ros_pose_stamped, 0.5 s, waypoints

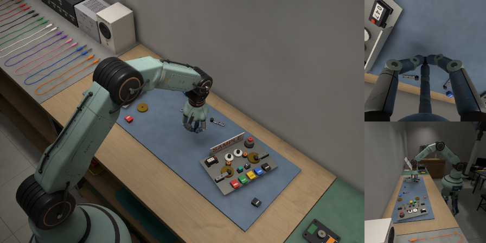R -25 -590 955, -1 0 -100, 100 -9 -1, 8, tips 0 -11 146, 10 6 147, -12 7 146. Base. Camera -602 105 2085, 43 -47 -77, -72 -70 2
pose: {position: {x: -0.0246, y: -0.5905, z: 0.9547}, orientation: {x: -0.739, y: -0.673, z: 0.002, w: 0.001}}
gripper: {position: 0.0082}
thumb: {thumb_x: 0.0000, thumb_y: -0.0113, thumb_z: 0.1464}
index: {index_x: 0.0096, index_y: 0.0056, index_z: 0.1467}
middle: {middle_x: -0.0122, middle_y: 0.0068, middle_z: 0.1465}
base: {forward: 0.0000, left: 0.0000, turn_left: 0.000}

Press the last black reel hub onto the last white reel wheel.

pose: {position: {x: 0.1769, y: -0.5882, z: 0.9513}, orientation: {x: -0.609, y: -0.793, z: -0.003, w: -0.001}}
gripper: {position: 0.0000}
thumb: {thumb_x: 0.0000, thumb_y: -0.0029, thumb_z: 0.1421}
index: {index_x: -0.0005, index_y: -0.0004, index_z: 0.1407}
middle: {middle_x: -0.0006, middle_y: 0.0003, middle_z: 0.1401}
